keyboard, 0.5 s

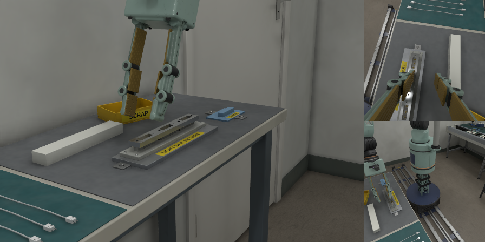R -77 230 856, -19 93 -31, -84 0 54, 56. Camera 1107, 0 29 96, 100 2 0

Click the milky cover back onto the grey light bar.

> a91 f2 w8 k1
